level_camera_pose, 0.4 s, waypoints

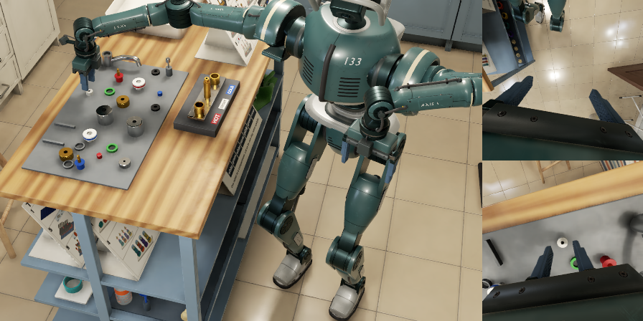R -500 1429 1775, -10 100 2, 27 1 96, 39. L 310 1228 1193, 0 100 0, 82 0 -58, 110. Base. Camera 1485, 0 71 70, 100 0 0
R375857694490600502527501596039 L578807548500600500582500442110 B500500500

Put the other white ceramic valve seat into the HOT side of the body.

R375863694490599503527500596039
